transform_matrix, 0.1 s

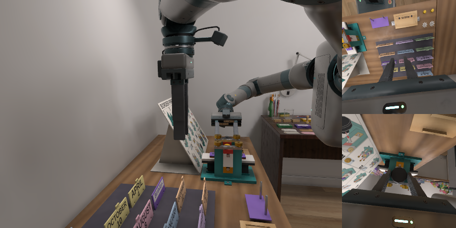R 411 -52 92, -16 85 -51, -98 -18 0, 59. L 450 349 238, 0 -1 -100, -18 98 -1, 33. Camera 281 793 363, 39 -90 -17, -92 -39 -3
right matrix: 0.092 -0.983 -0.160 0.411 -0.497 -0.184 0.848 -0.052 -0.863 0.002 -0.505 0.092; gripper: 0.059
left matrix: -0.984 -0.180 0.005 0.450 -0.180 0.984 -0.005 0.349 -0.004 -0.006 -1.000 0.238; gripper: 0.033

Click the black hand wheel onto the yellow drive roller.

right matrix: 0.093 -0.983 -0.161 0.411 -0.495 -0.186 0.849 -0.052 -0.864 0.001 -0.503 0.093; gripper: 0.070
left matrix: -0.983 -0.182 0.005 0.450 -0.182 0.983 -0.005 0.348 -0.004 -0.006 -1.000 0.238
